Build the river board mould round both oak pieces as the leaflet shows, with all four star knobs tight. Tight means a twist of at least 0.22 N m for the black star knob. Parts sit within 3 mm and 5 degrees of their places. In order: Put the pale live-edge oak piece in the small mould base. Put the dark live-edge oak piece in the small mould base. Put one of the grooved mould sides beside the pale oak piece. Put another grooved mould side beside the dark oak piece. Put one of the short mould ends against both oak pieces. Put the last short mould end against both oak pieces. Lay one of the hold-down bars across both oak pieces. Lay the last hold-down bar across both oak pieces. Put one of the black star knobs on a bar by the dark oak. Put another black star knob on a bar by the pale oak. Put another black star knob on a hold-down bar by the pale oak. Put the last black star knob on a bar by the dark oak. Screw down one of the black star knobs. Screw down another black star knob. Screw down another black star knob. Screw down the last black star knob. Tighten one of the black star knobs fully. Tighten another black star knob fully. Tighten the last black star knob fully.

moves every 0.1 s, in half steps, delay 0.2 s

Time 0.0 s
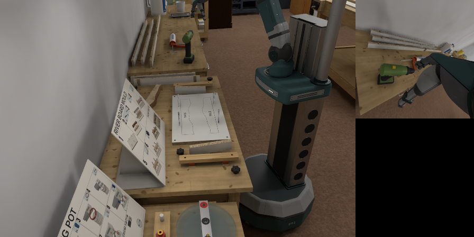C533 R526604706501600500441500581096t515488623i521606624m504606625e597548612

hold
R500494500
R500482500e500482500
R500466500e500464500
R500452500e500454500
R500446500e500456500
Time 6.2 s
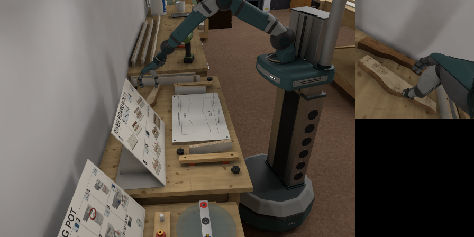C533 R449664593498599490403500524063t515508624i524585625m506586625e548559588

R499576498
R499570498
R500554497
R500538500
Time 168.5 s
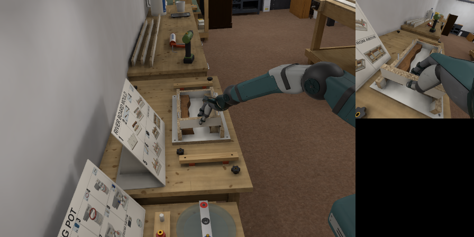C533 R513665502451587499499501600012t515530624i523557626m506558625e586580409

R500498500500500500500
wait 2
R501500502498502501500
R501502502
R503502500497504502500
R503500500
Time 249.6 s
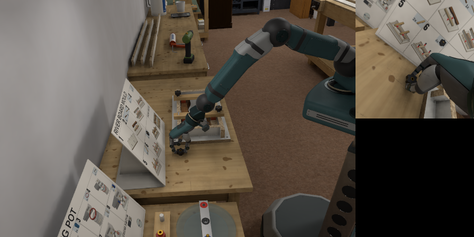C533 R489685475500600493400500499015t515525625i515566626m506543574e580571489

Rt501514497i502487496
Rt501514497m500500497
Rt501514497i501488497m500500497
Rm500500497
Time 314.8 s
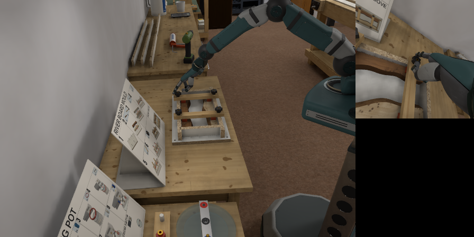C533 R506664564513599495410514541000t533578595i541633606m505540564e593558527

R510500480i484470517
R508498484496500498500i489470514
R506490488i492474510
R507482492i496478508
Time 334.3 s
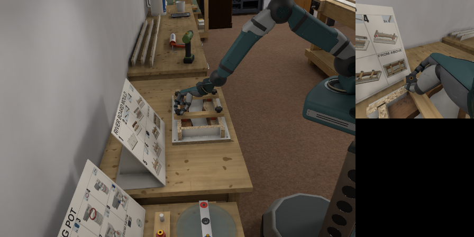C533 R489665524452579462437499578019t517523624i515569625m506545563e589557512

Rm500500506
Rm500500506
hold
hold
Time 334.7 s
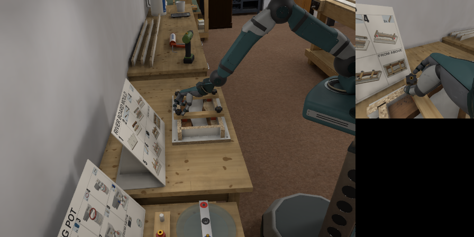C533 R489665524452579462437500578028t516517624i515576625m506544571e589557512

R500498500503496498500m500500501
R499498498511490494500
R497498500517484493500
R497498500520480490500
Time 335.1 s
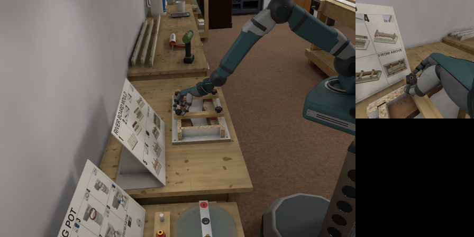C533 R489665524454580462436499577028t515517624i515576625m506544574e589557512

R498498497523478488500
R498496497524476489500
R496496498524474489500
R496498498526474488500
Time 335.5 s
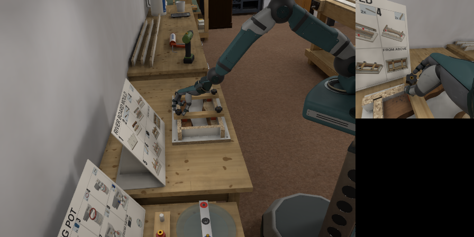C533 R489665523465589470425493565028t515517624i515576625m506544574e589556511

R498500497523474488500
R498498497523474488500
R498498497523474488500
R498498497524472489500
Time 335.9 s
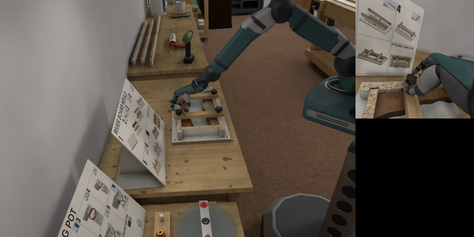C533 R489665523478596481413489548028t515517624i515576625m506544574e589557510

R498500494523472491500
R498498494522472489500
R499498496522472489500
R498498497522472489500
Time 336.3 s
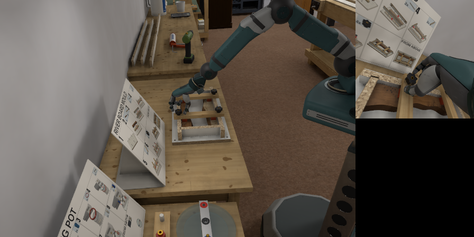C533 R489665523488599495404490527028t515517624i515576625m506544574e588557510

R498500497520472490500
R498500497520474490500
R499500496517476493500
R500500497514482495500
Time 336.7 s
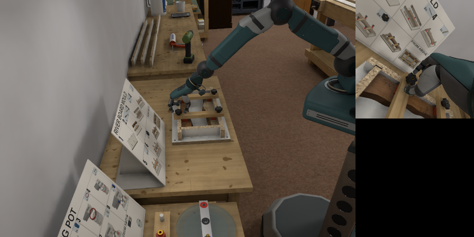C533 R489665523496599509400495505028t515517624i515576625m506544574e588558509

R499500498509486496500
R499500498508490497500
hold
hold
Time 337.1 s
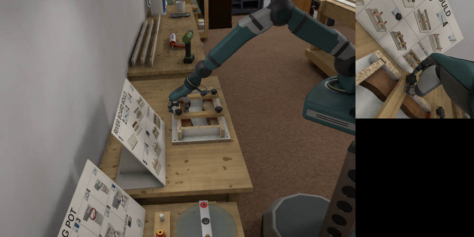C533 R489665523498598518400499492028t515517624i515576625m506544574e587558508

hold
Rt500505500i501495500
hold
Ri500496500
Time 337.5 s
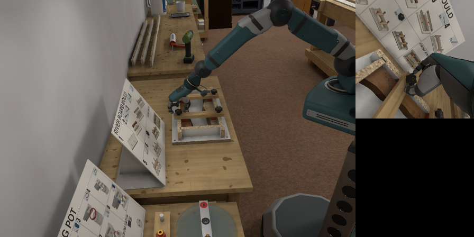C533 R489665523498598519400500491026t515518624i515575625m506544574e587558508

Rt500504500i500496500
Ri500496500
Rt500503500i500496500
Rt500504500i500496500
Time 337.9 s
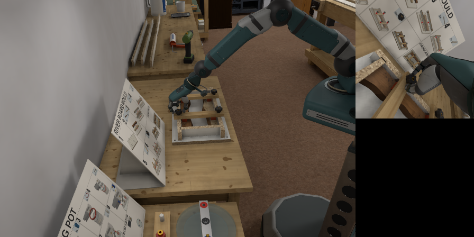C533 R489665523498598519400500491018t516523624i515570625m506544574e587558508

Ri500496500
Rt500504500i500498500
Rt500504499i500495499
Rt501515496i502485496m500500497
Rt502525492i504475491
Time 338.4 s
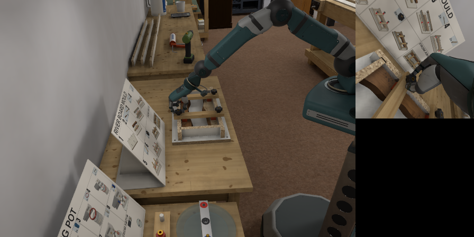C533 R489665523498598519400500491013t516527624i515567625m506544574e587558508

R501500502497502500500t502527490i504473489m500500497
R501500502494508499500t502528490i504473489m500500497
R500498503489514498500m500500497
R501498504484522499500m500500497
R500500503481526501500t503527490m500500497
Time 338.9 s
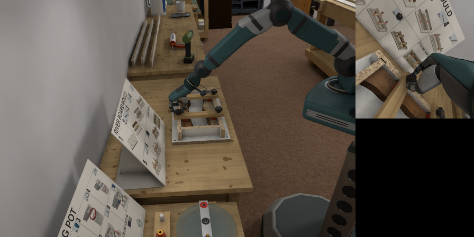C533 R489665523499599515400500497012t515528624i518566625m506544569e587559509

R501500502481528501500
R502498503480528503500t506527490m500500497
R501498504480530503500t508527490i499473489m500500497
R501498504478530504500
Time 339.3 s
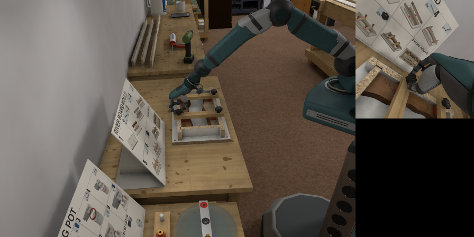C533 R489665523499600501401499517011t511529624i521565625m506544566e587559509

R502498503479530505500t511527490m500501498
R502500503480528507500
R502500503482528509500
R502500503480528510500
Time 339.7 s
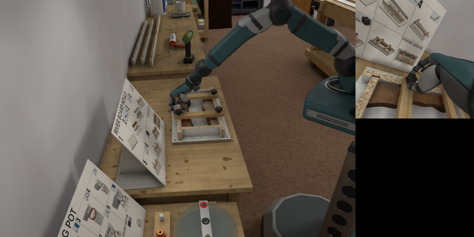C533 R489665523494599486407500538011t513529624i521565626m506545563e588558510

R501500502478528511500t510527490
R503500500479528513500
R504500502481526514500
R504500502480526517500t511527490i499472488
